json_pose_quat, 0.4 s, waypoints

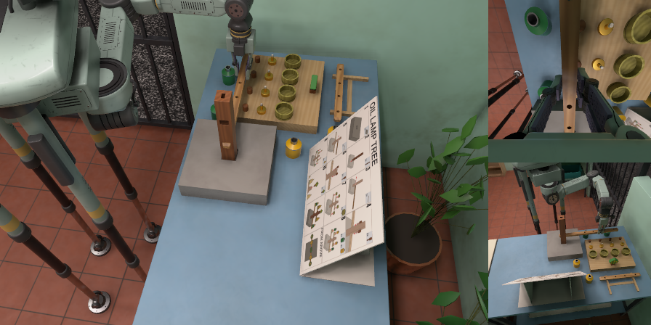R 602 228 145, 0 0 -100, 94 -33 0, 23. Base. Camera 454 -759 1033, 8 57 -82, 98 -18 -4
{"arm": {"position": [0.602, 0.228, 0.145], "rotation": [0.002, -0.815, -0.579, -0.001], "gripper": 0.023}, "base": [0.000, 0.000, 0.000]}

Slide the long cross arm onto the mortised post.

{"arm": {"position": [0.555, 0.096, 0.145], "rotation": [0.001, -0.816, -0.578, 0.002], "gripper": 0.015}}
